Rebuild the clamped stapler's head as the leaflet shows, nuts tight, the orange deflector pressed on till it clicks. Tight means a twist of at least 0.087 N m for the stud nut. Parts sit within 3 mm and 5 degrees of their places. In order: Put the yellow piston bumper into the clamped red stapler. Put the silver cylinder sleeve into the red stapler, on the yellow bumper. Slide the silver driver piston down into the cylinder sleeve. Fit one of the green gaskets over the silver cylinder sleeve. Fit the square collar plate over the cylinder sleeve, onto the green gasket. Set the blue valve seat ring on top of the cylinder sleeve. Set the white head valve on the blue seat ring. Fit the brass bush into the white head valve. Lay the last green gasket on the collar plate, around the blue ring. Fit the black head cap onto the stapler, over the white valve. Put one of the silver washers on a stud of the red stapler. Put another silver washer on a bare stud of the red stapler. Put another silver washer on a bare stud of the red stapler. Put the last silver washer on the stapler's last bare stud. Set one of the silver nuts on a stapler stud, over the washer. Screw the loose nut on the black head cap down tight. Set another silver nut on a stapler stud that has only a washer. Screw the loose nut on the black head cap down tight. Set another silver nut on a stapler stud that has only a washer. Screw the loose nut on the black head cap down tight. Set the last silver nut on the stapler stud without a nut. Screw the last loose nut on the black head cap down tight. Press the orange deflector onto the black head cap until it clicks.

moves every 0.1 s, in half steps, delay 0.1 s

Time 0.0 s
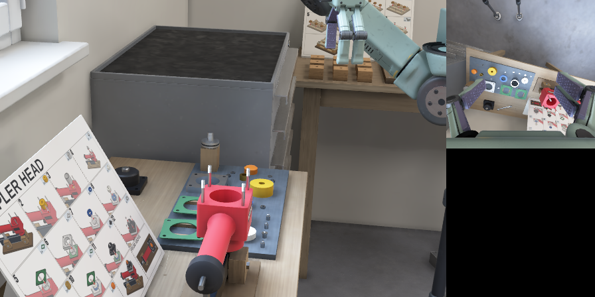C520 R556568567500600500511500401120e558547647

hold
R500494500
R500484500e500484500
R500474500e499472502
R500474500e499470502
R500486500
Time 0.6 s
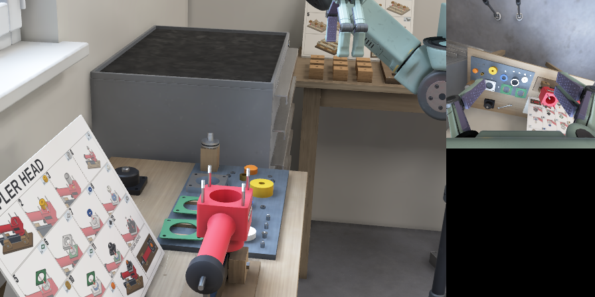C520 R556564567500600500511500401120e558544647

R500496500
hold
hold
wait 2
B500503500
B501509500
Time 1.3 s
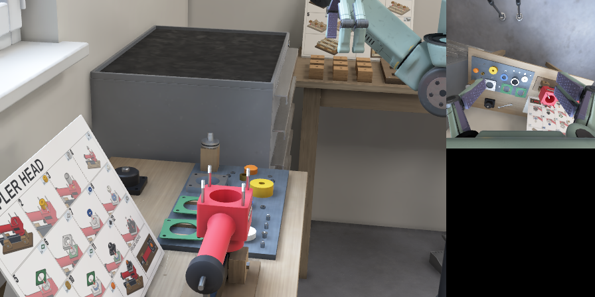C520 R556563567500600500511500401120e558542647

B501517500
B502525500
B502531500
B503536500
B503538500
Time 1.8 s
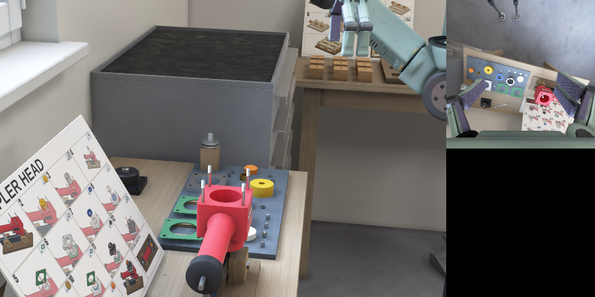C520 R556562557500600500511500401120e559542638

B504541499
B504542499
B503540500
B503538500
B503535500
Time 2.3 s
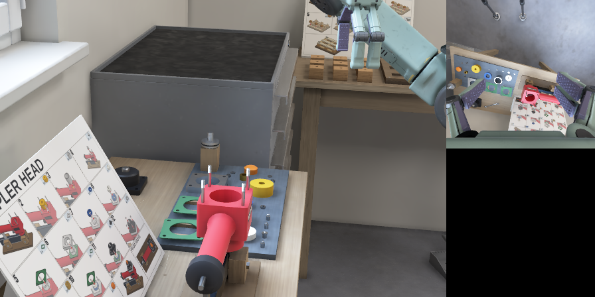C520 R557563536500600500511500401120e559542617

B502530500
B502524500
B501517500
B501510500
hold
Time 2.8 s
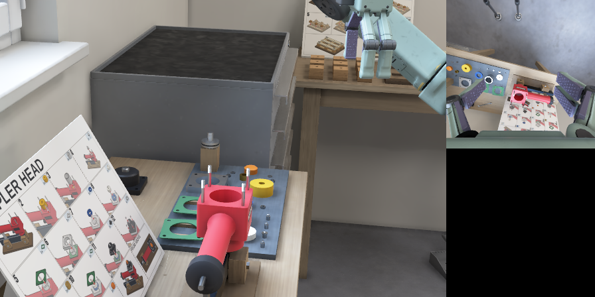C520 R557563522500600500511500401120e560542602

hold
hold
hold
hold
R495502513500500500460
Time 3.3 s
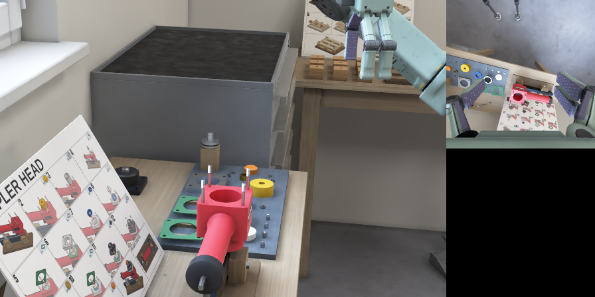C520 R557563521500600500511500401120e560542602

R489504531500500500460
R480512555500502500460
R471524578500502500460e513536570
R465540597500504500460e525544588
R461554607500506500465e538548598
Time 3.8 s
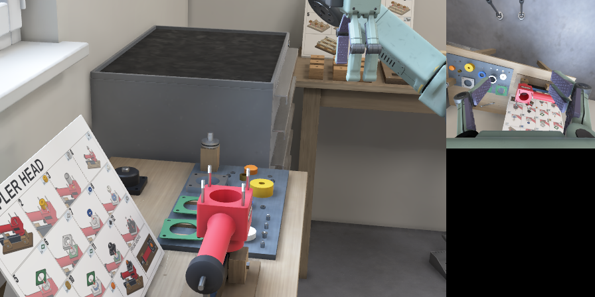C520 R553565531500600500510500401102e561547610

R461564611500508500500e558540603
R461570607503510499500e574526596
R464574602503510499500e576524584
R463578599500510500500e581520572
R465580597500512500500e573530565
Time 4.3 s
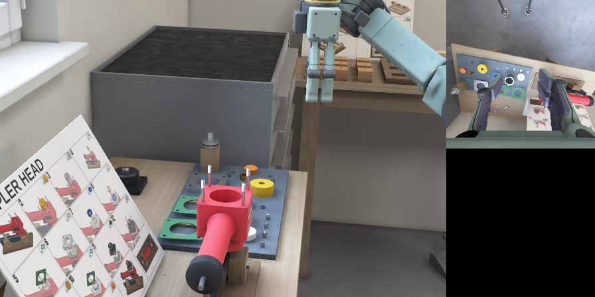C520 R544582559500600500503500400067e576557635

R466580596502512501500e567530555
R468584592502512501500e564528546
R468588592502512501500e555538541
R469592590500510500500e544556539
R469594586499510502500e543540530
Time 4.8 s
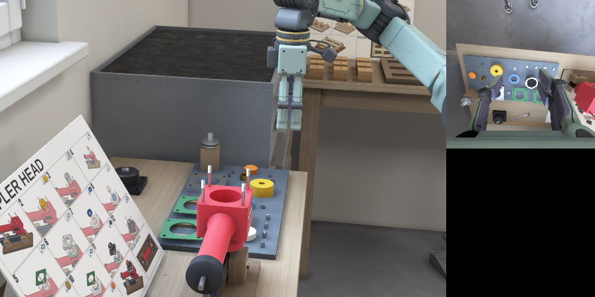C520 R535604584500600500492500400067e593566649

R469598581501508503500e543526522
R470600580502508501500e533530519
R475594567
R480584551
R486564531501502503500
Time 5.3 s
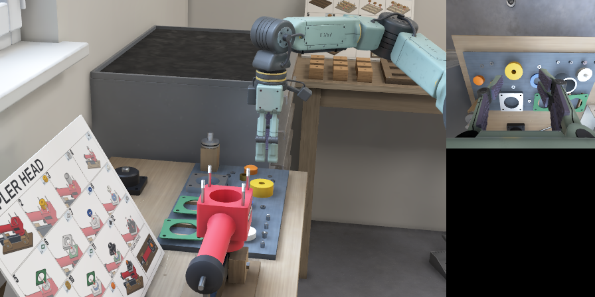C520 R528629605501600500486500401067e602576655

R494540515
R498520503
hold
hold
hold
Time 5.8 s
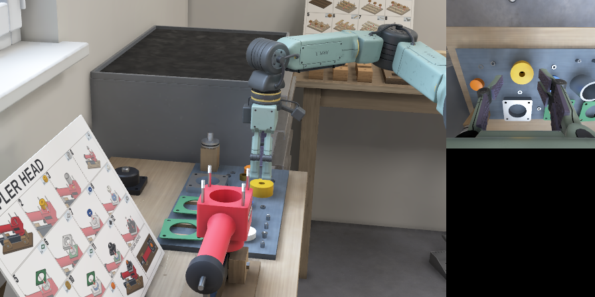C520 R526639609500600500485500401067e604582657

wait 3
R499514497
R499528497
R500536496
R499532497
R500520500
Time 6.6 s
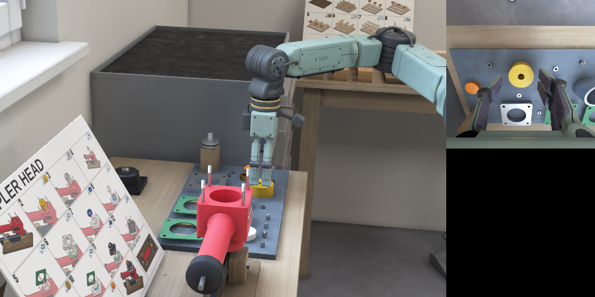C520 R526644609500600500485500401067e603584657

hold
R500500500
R500500500500500500477
hold
hold
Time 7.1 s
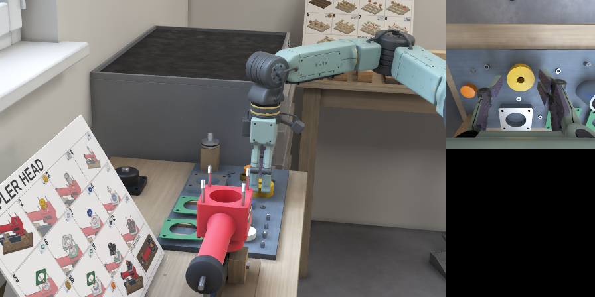C520 R526647609500600500485500401066e603585657

hold
hold
hold
hold
hold
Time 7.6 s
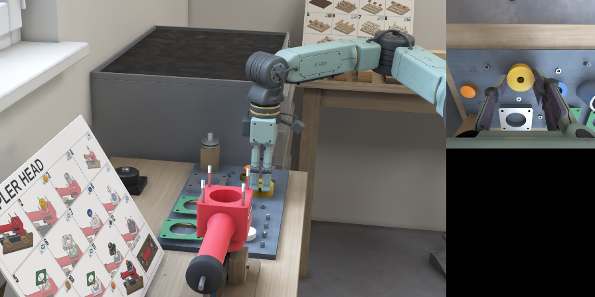C520 R526647609500600500485500401050e603585657

R500500500500500500490
hold
hold
hold
hold
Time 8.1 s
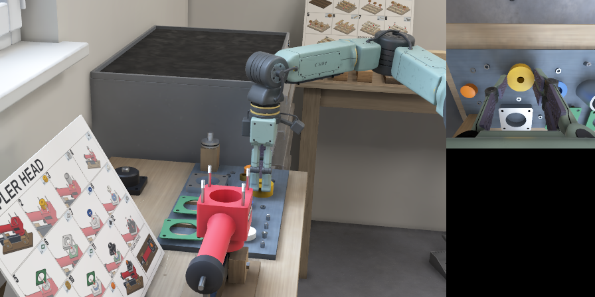C520 R526647609500600500485500401049e603585657

R500488500
R498472496
R496448484
R493430464
R487416439
R481414422
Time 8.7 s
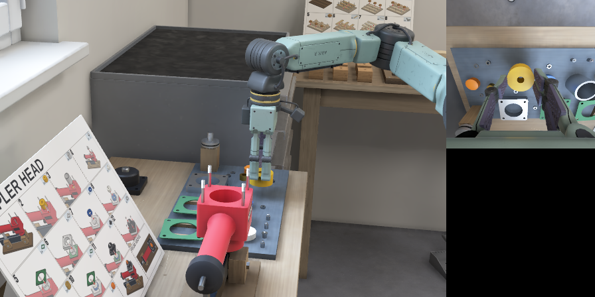C520 R526637605500600500485500401049e601580656

R479418409
R478422402
R477428396
R476434398
R474436393
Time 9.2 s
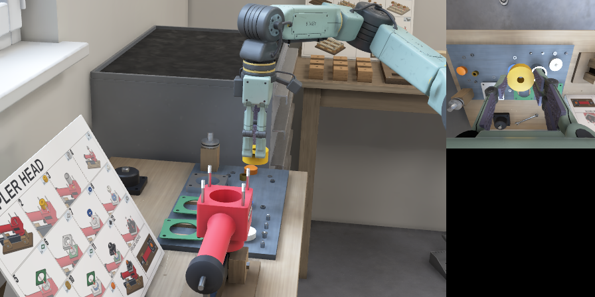C520 R520616582500600500485500401049e583567645

R474440393500500500500
R475444391
R475448388e442460413
R474452385e444462405
R474460385
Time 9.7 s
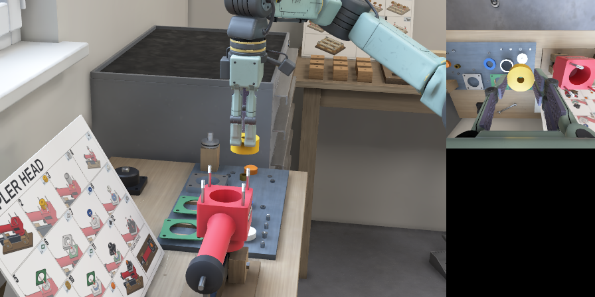C520 R513600553501600500485501401049e565556624

R471470382
R472484384e441512401
R476508405e448528422
R483530430
R491548460
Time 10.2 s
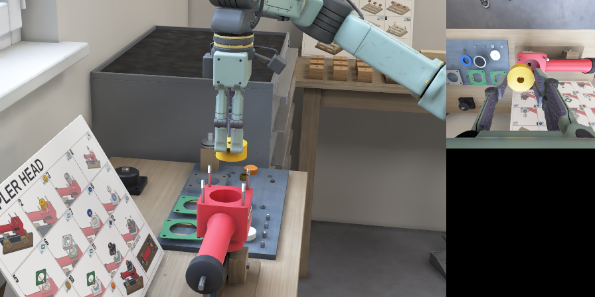C520 R506594524501600501485501401049e551555599

R496556484
R498550496
R499536502
R501518503
hold
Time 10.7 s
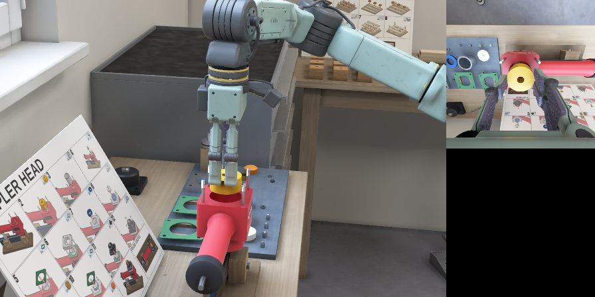C520 R505606519500600500485500401049e547561597

R500500500
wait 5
R498502499
R498506499
R500508500
R500510500
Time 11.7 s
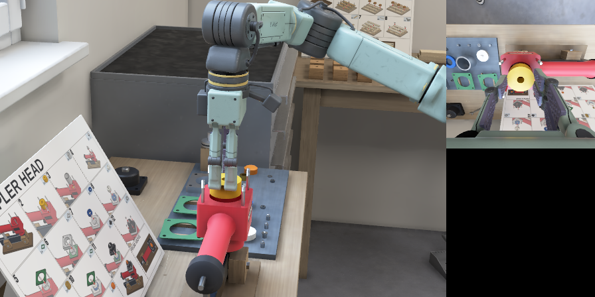C520 R504607519500600500485500401049e547561597

R500510500
R500512500
R500512500
R500512500
R500510500
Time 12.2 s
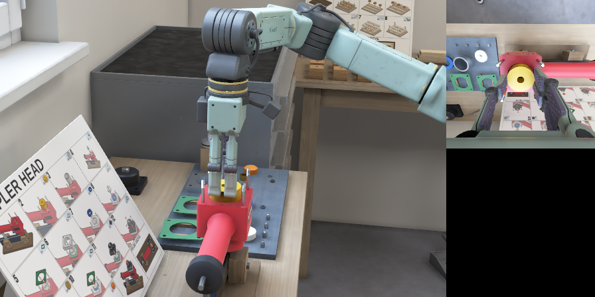C520 R504610519500600500485500401049e546563598

R502510501
R502512501
R500510500
hold
hold
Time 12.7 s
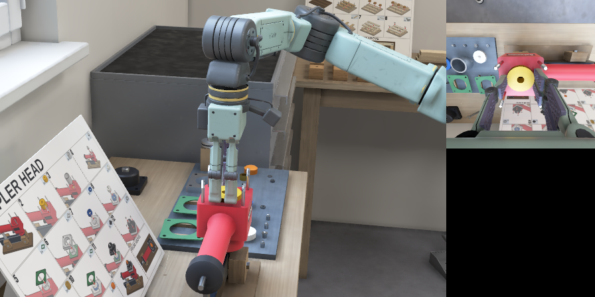C520 R505613519500600500485500401049e546564598

hold
R500500500500500500510
hold
hold
hold
hold
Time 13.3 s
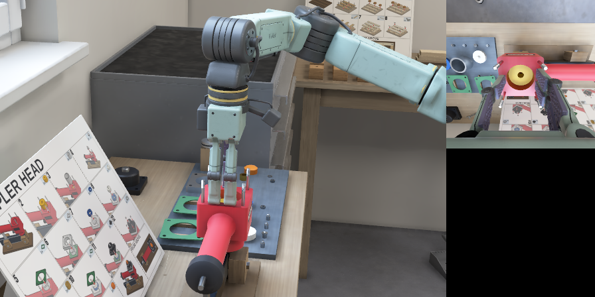C520 R505613519500600500485500401060e546564598

hold
hold
hold
R500486500
R500472500
R500452500
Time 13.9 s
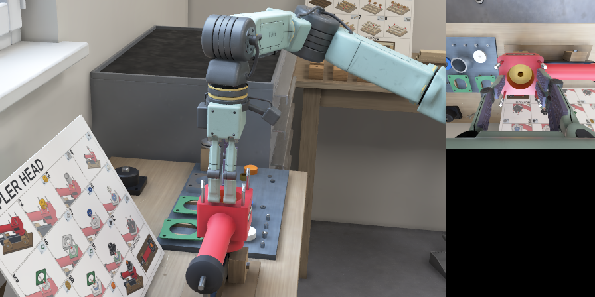C520 R504611519500600500485500401060e546564598

R501442503
R502444517
R506458538500500500508
R509482572
R511506601
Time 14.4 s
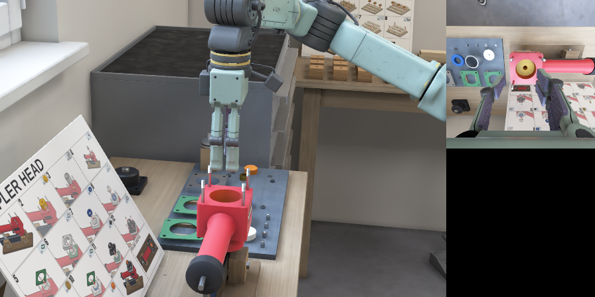C520 R505599524500600500485500401061e549558599

R512528615
R513544618
R513558614
R512570611
R512582599e549542575
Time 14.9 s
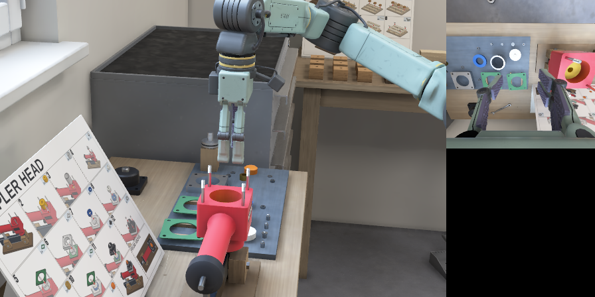C520 R509609554499600500485500401068e560564623

R511590585e546544564
R508594562
R505586540
R502564520
R499540509
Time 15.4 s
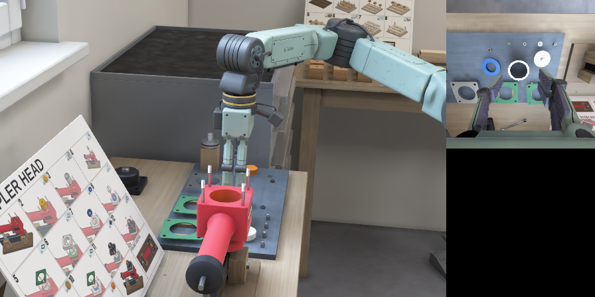C520 R511632571500600500485500401068e570576638

R499520502
R500506500
hold
hold
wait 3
R500508500
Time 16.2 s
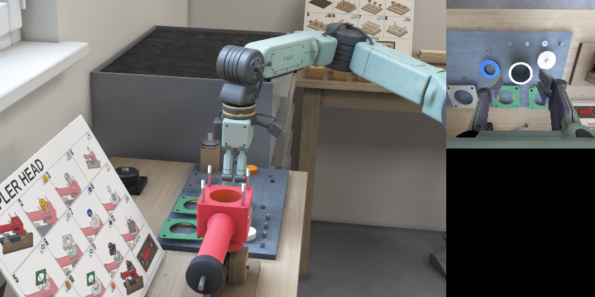C520 R511636571500600500485500401068e570579639

R503518499
R503530499
R502536501
R500534500
R500526500
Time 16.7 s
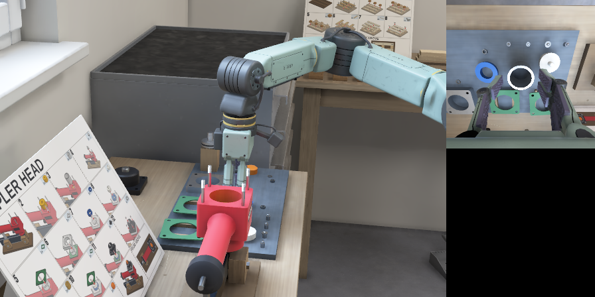C520 R511642571500600500485500401068e570581640

hold
hold
hold
R500500500500500500477
hold
hold
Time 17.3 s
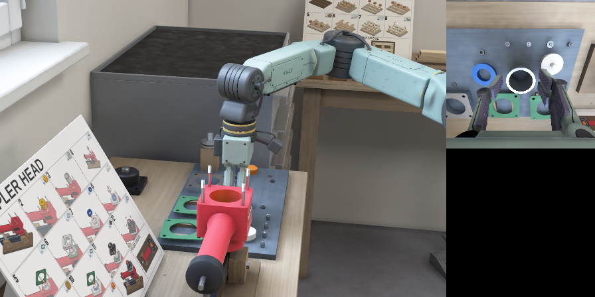C520 R511644571500600500485500401067e570583640

hold
hold
hold
hold
hold
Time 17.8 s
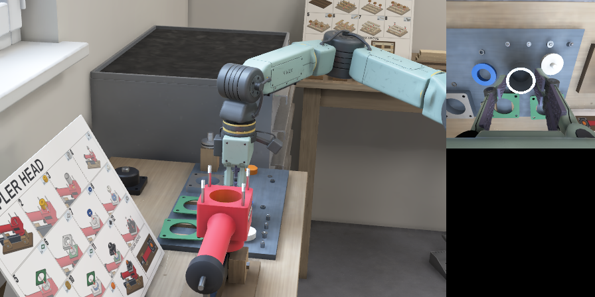C520 R511644571500600500485500401052e570583640

R500500500500500500490
hold
hold
hold
hold
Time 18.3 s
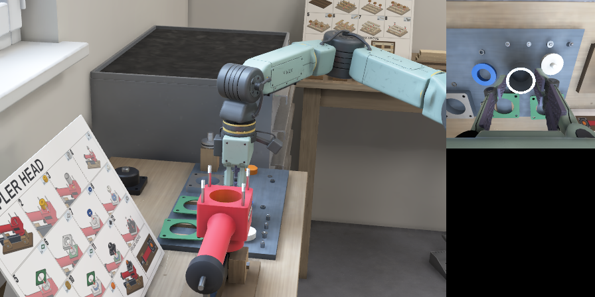C520 R511644571500600500485500401051e570583640

R500488500
R499474497
R499450486
R498430471
R493412452
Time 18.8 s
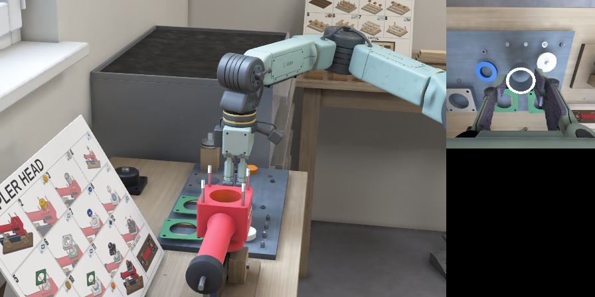C520 R511637569500600500485500401051e570580639

R492404438
R492404426
R491404421
R490410418
R488410412
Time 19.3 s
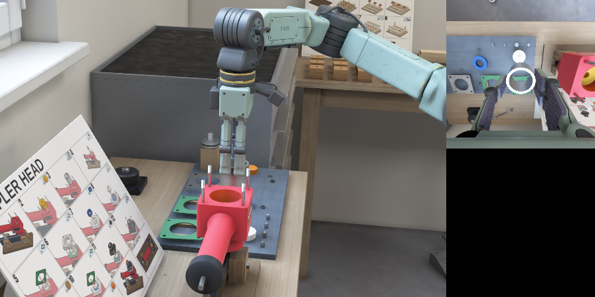C520 R509612552500600500485500401051e561568627

R490418409
R490424406
R490438406
R488460412
R491494432
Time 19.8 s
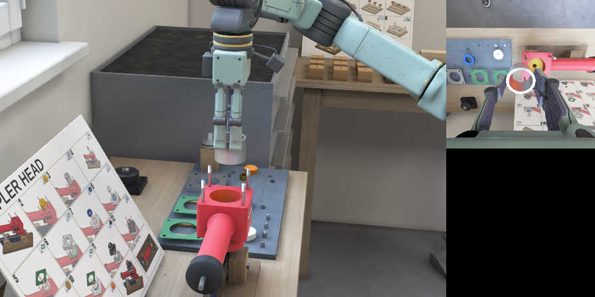C520 R506593528501600500485500401051e552557604

R494522450
R496544475
R499552490
R500548500
R500534500
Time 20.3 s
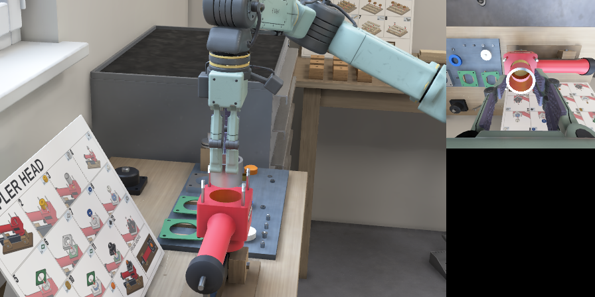C520 R505601519500600500485500401051e548559596

hold
R500504500
hold
hold
hold
hold
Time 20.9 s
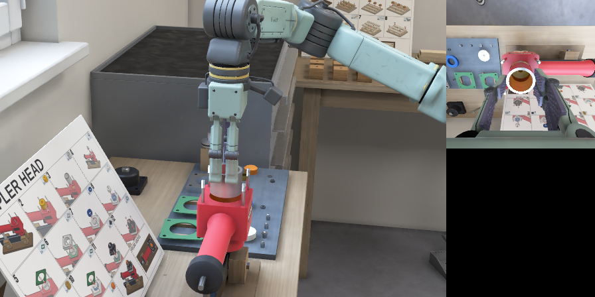C520 R505604519500600500485500401051e547561597

hold
R500500500
R500502500
R500506500
R500510500
R500510500
R500510500
R500510500
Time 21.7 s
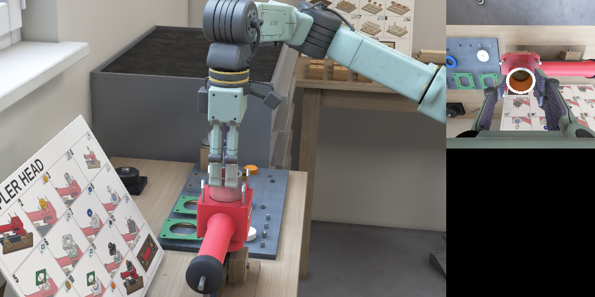C520 R505606519500600500485500401051e547562597

R500512500
R500512500
R500510500
R500510500
R500510500
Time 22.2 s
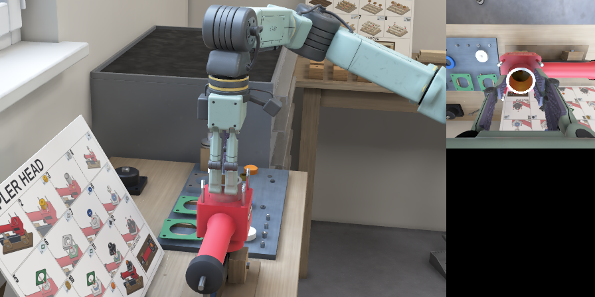C520 R505609519500600500485500401051e546563597

R500510500
R500510500
R500510500
R500510500
R500508500
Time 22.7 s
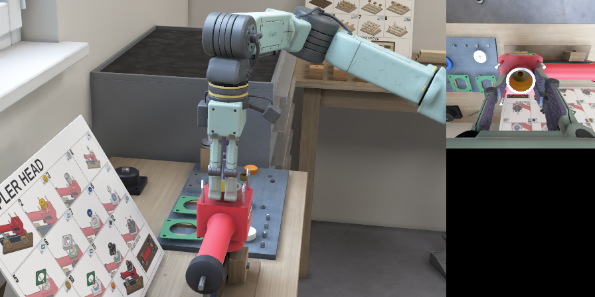C520 R505612519500600500485500401051e546564598

hold
R500500500
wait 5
R499500502500500500510
R501500503500500500509
hold
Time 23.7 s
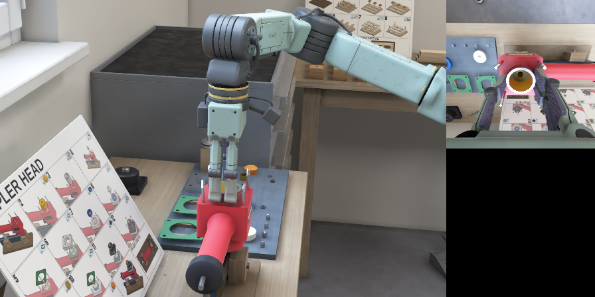C520 R505612519500600500485500401053e546565598

R500500500
hold
hold
R500488500
R500474500
R500454500
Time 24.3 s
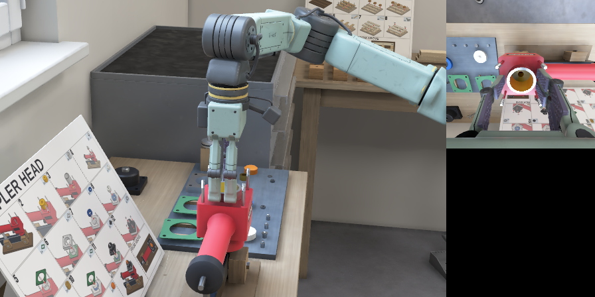C520 R505612519500600500485500401060e546564598

R501442503
R500434521
R496434546500502500468
R493448579500506500500
R492462606500508500500
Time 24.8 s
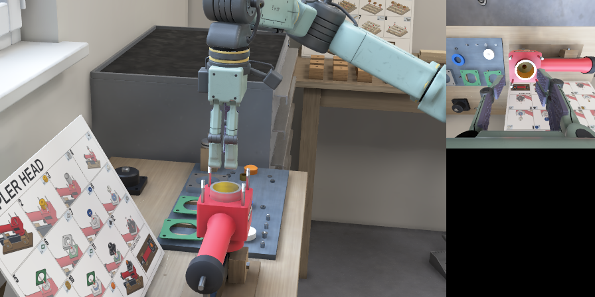C520 R505597524500600500484500401060e549558599

R491478620500510500500
R491488627501512498500
R492498622501514498500
R492504622501516498500
R492508622502518501500
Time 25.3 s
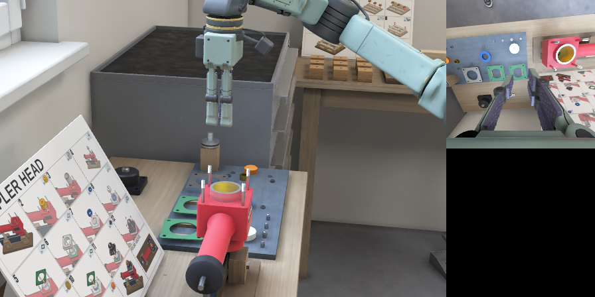C520 R503591554500600499475499403028e560558618

R491512624502520501500
R491516624501520498500e549510556
R492518622501520498500
R492522622502520501500
R492526622502520501500
